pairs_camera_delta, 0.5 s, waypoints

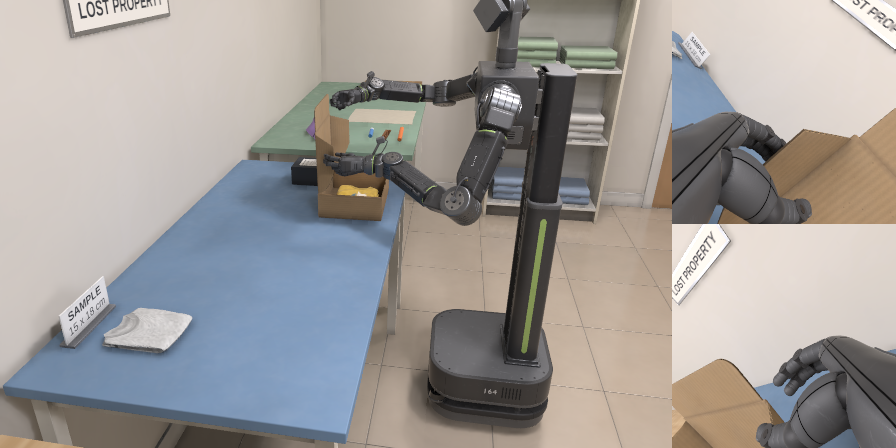R 21 -444 2134, -18 60 -78, -98 -10 14, 35, tips 13 15 104, 20 63 105, 5 63 105, -9 34 56, -18 33 50. L -12 -220 1878, -67 -31 68, 74 -29 60, 35, tips 13 -16 105, 19 -64 105, 5 -63 105, -8 -34 56, -18 -33 50. Base. Camera 821, -1 -91 -42

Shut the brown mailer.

R: position x=-30 y=-46 z=-82 rotation rx=+28.4 ry=+3.4 rz=+4.2 grip=+1 thumb thumb_x=+0 thumb_y=+0 thumb_z=+0 index index_x=-1 index_y=+0 index_z=+0 little little_x=+0 little_y=-1 little_z=-1 | L: position x=+0 y=+0 z=+0 grip=-1 thumb thumb_x=-1 thumb_y=+1 thumb_z=+0 index index_x=+0 index_y=+1 index_z=-1 middle middle_x=+0 middle_y=+0 middle_z=+0 ring ring_x=+0 ring_y=+0 ring_z=-1 little little_x=+0 little_y=+0 little_z=+0 | base forward=+0 left=+0 turn_left=+0.0
